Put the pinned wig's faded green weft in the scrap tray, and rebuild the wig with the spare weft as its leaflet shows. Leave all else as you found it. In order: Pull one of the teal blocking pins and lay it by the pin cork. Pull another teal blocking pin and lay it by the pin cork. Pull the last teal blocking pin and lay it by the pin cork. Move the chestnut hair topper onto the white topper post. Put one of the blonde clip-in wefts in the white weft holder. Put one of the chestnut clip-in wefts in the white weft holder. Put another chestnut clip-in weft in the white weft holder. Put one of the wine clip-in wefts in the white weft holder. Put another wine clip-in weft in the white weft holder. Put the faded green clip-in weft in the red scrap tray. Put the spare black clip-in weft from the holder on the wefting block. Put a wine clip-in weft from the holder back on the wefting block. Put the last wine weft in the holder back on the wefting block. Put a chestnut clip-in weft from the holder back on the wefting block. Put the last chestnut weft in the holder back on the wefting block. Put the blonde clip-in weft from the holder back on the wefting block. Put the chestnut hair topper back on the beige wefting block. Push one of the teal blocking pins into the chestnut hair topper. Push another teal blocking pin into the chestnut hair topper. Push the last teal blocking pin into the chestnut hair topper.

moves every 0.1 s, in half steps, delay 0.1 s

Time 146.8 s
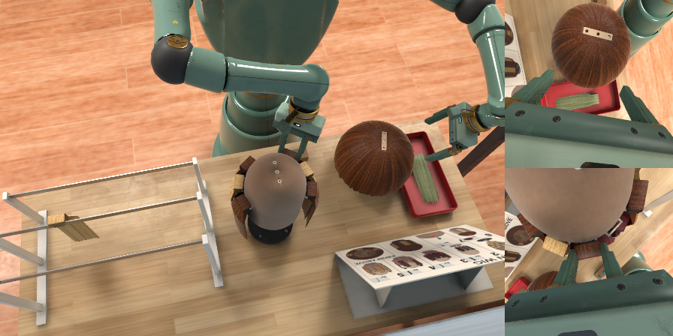C564 R523728363486594469409500542037e461658380 L619746383451587509518500598110e641689450

R501512502
R501512502
hold
R499502503502500499515
R499500503503500501511
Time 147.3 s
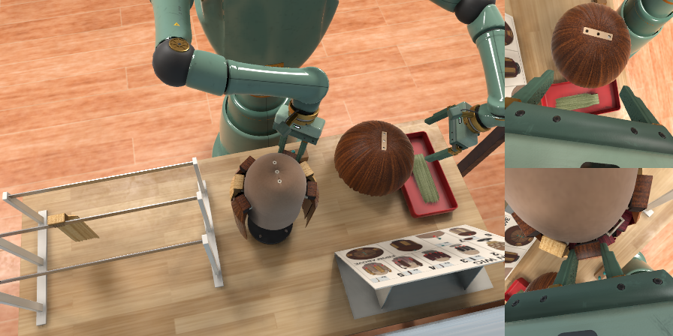C564 R523731363486594469409500542037e461659379 L619746383451587509518500598110e641689450

hold
R500498500
R500494500
R503470508
R502448521
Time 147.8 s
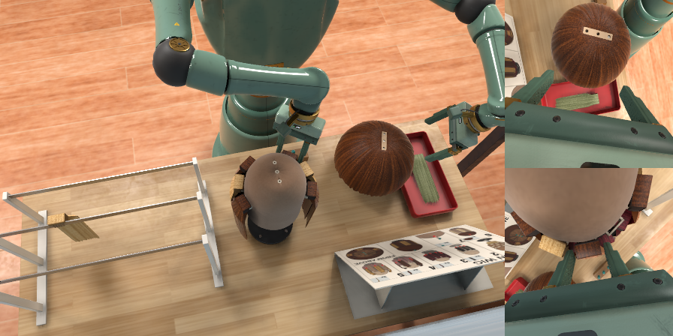C564 R523730363485594470409499542048e461659379 L619746383451587509518500598110e641689450

R478444539499494498500
R449456549497490499500
R420472542498488501500
R403486528501486502500
R396496503501486502500
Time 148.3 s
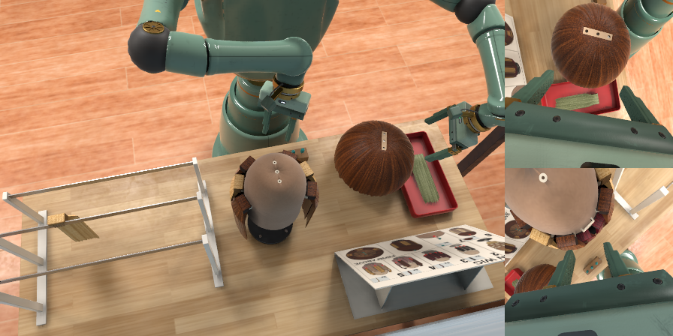C564 R512719373488594467406500535048e451651381 L619746383451586509518500598110e641689450

R398498482500488500500
R413500475500490500500
R431500477501492502500
R442500479499494503500e441494523
R439500478499494503500
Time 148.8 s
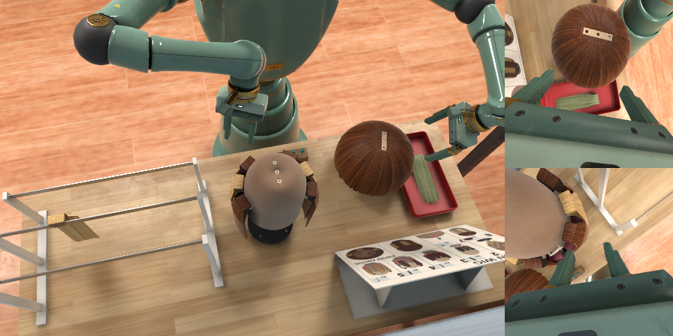C564 R490719368492594466403500526048e426650386 L619746383451587509518500598110e641689450

R422500471498490501500
R402500463500488500500
R393500460500488500500
R393500460498488501500
R394500458498488501500
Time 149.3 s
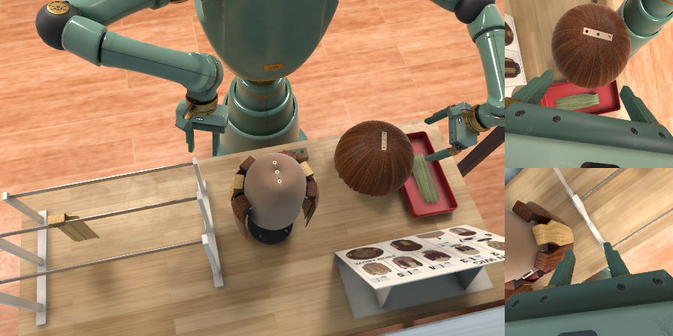C564 R466719359495594465401500516048e404653397 L619746383451587509518500598110e641688450

R393500457498488501500
R391500458498488501500
R391500458497486499500
R394500458498486501500
R393500457498488501500
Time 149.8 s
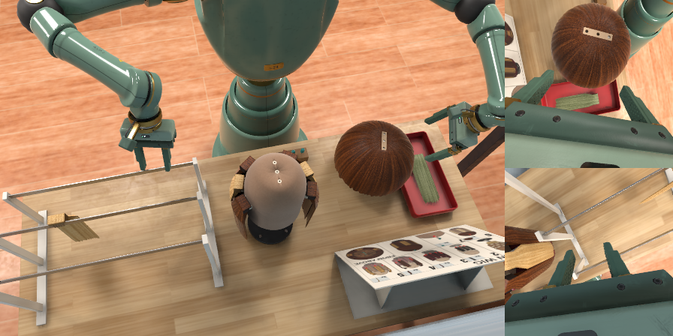C564 R438719348499593463400501504048e386662415 L619746383451586509518500598110e641688450

R393498457498488501500
R394498458498488501500
R391500458498486501500
R393500457498486501500
R394498458498488501500e500496500 Le500502500
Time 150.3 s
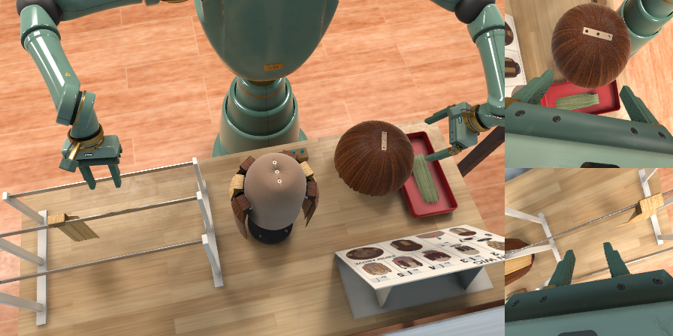C564 R410719338503593463400500492048e381667424 L619746383451587509518500598110e641688450

R393500457498488501500e505490489
R395504456497488499500
R400512459498488501500
R434522470497492502500
R473528482
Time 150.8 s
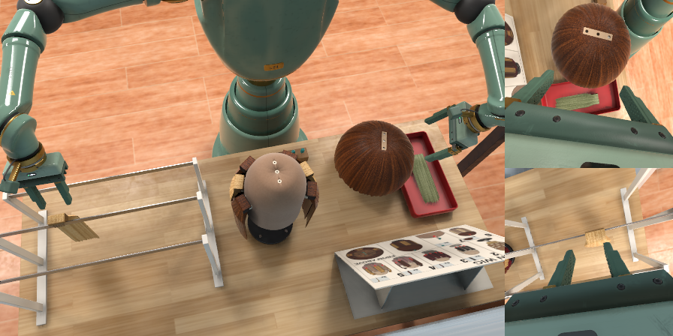C564 R383721327507592463402500481048e382666421 L619746383451587509518500598110e641689450

R497520495
R502506499
R501500502500500500500
R500498500
hold
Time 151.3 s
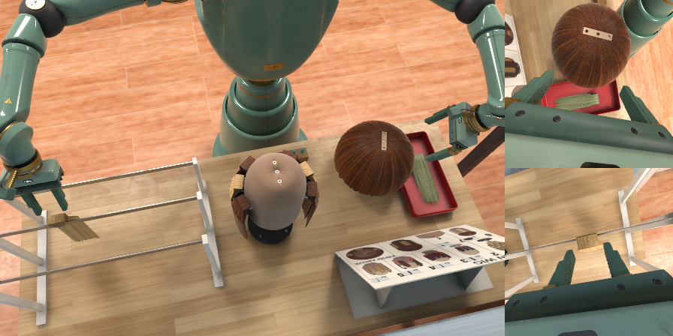C564 R382725326507592462402500480048e384667418 L619746383451587509518500598110e641689450

hold
R504518492
R507536486
R504538485
R503524491
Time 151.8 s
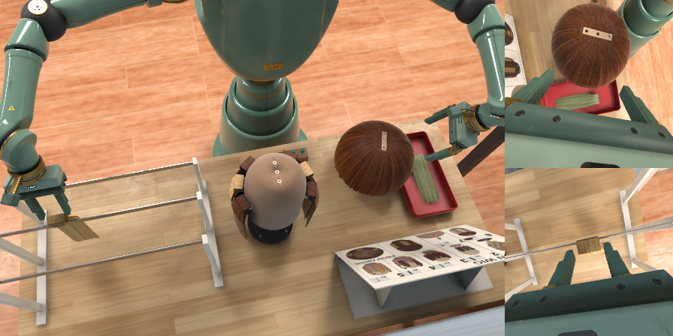C564 R383729323507592462402500480048e385667416 L619746383451587509518500598110e641689450

R501510497
R500502500
hold
hold
R500500500500500500460
R500498500500500500460
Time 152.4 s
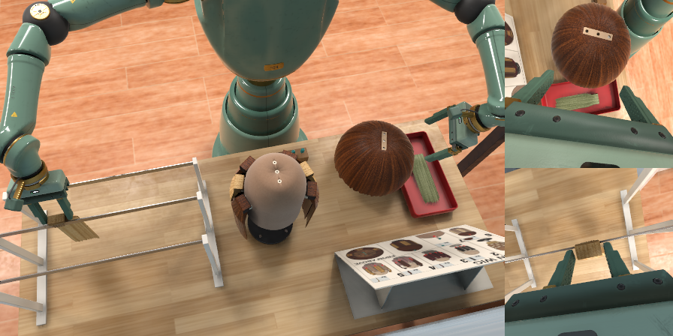C564 R383732322507592462402500480048e386668414 L619746383451587509518500598110e641689450

R501498502500500500463
hold
R501494502503500501500
R499484503
R499476503506500501500
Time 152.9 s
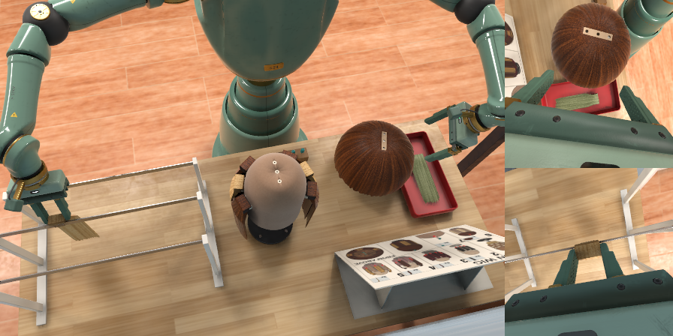C564 R383731323507593463402500480037e386668414 L619746383451587509518500598110e641689450

R498474501506500501500
R516478516506500501500
R545484542
R563490549
R566494537
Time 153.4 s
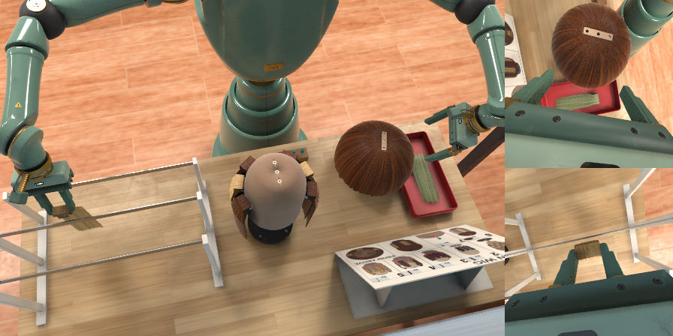C564 R388726328506594466402499481037e385666417 L619746382451587509518500598110e641689450

R563498522
R562500516
R571500519
R590500526
R607498529
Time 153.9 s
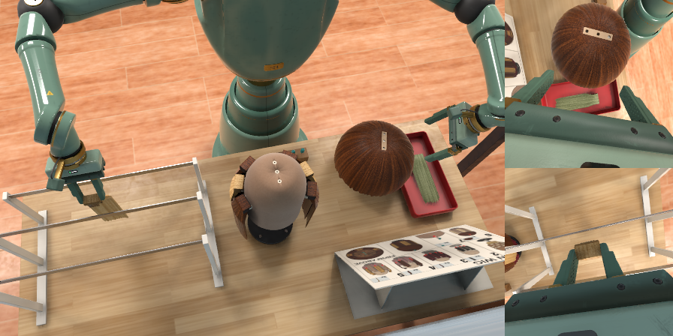C564 R406726333506594466402500481037e382667421 L619746383451587509518500598110e641689450

R614498529
R611500528
R611500528e526482463
R611498528e531478457
R612498530e538478450
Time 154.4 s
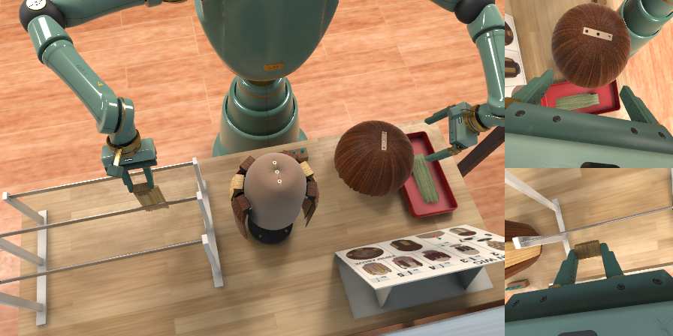C564 R435726340506594466402500481037e386665415 L619745383451587509518500598110e641689450

R609502532e541480450
R609498535
R605498544
R598498554500500500500
R593498562
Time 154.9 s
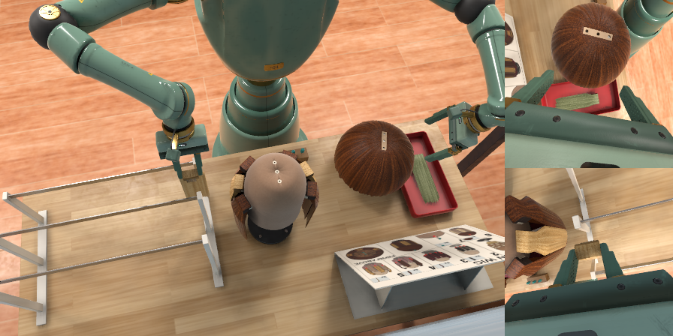C564 R464726350506594466402500481037e396660402 L619746383451587509518500598110e641689450

R592498568
R593496569e568482454
R593496569e579480453
R594498564e589482454
R598498554
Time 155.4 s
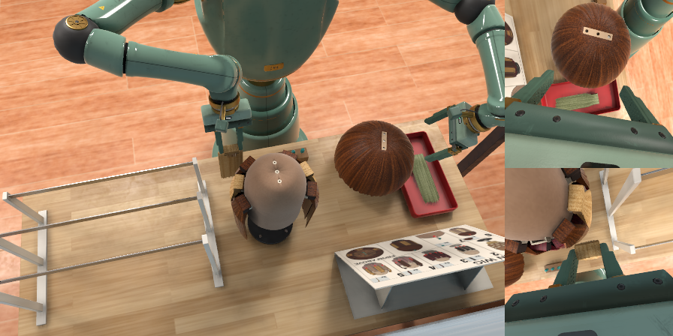C564 R488725367506594466402499481037e413655390 L619746383451587509518500598110e641689450

R590498533
R575498504
R551498482
R526498470
R509498474
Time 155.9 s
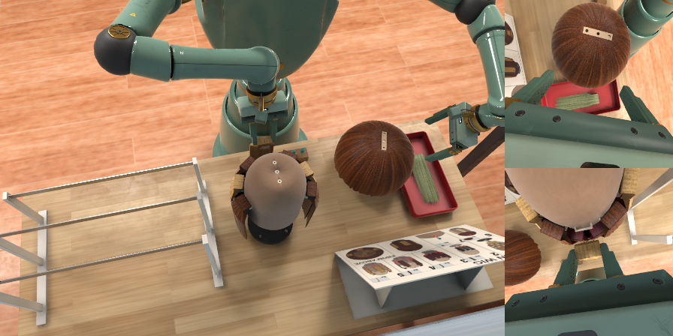C564 R507725370506594467402499481037e434654382 L619746383451587509518500598110e641689450

R503500486
hold
hold
R498498501
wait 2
R500500493
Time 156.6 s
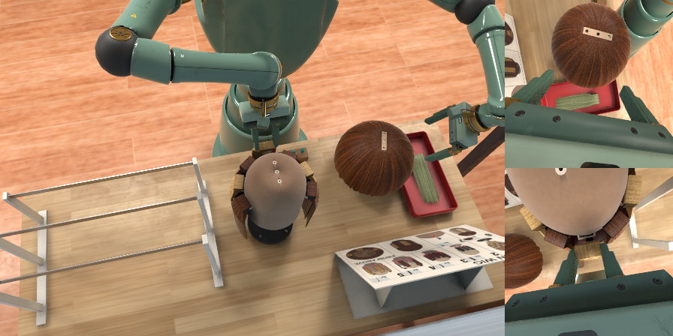C564 R508725367506594467402500480037e435654382 L619746383451587509518500598110e641689450

R503500486
R503502486
R503502491
R502504496
R500508500
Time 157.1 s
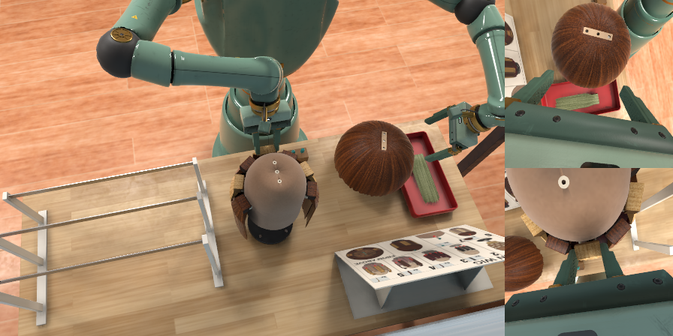C564 R508726364506594467402500480037e435655381 L619746383451587509518500598110e641689450

R498512501
R498512501
hold
R500502500
hold
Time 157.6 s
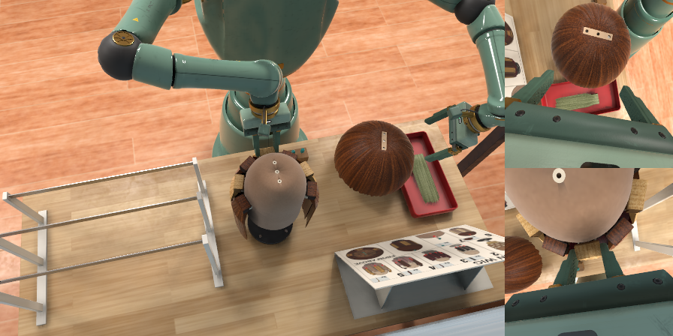C564 R508728364506594467402500480037e435657381 L619746383451587509518500598110e641689450

hold
R499504503
R499508503
R498512501
R498510501
R500506500
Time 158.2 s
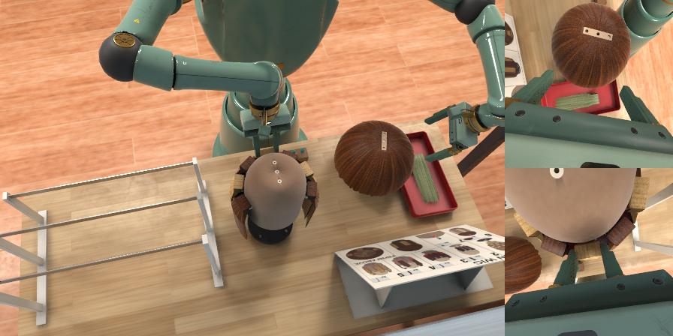C564 R508730364506594467402500480037e436658381 L619746383451587509518500598110e641689450

R500502500500500500514
R500500500500500500511
hold
hold
R498494504
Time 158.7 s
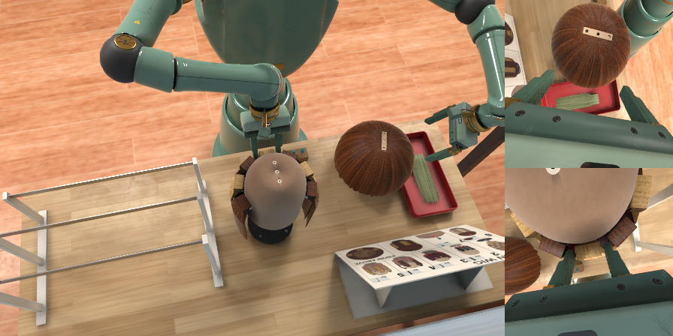C564 R508731364506594467402500480048e436658381 L619746383451587509518500598110e641689450

R496472512
R502450521500498500534
R529448529499484498500
R557460534498470497540
R571474534497466495528
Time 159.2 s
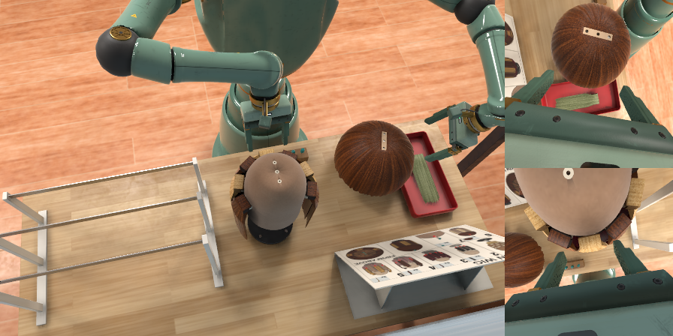C564 R510723368508594467403500476082e436654382 L619745383451587509518500598110e641689450

R570482532495468496500
R561488526498472497500e541494496
R550494519498476497500e533492499
R546496517498478497500e533498499
R545498516498478497500
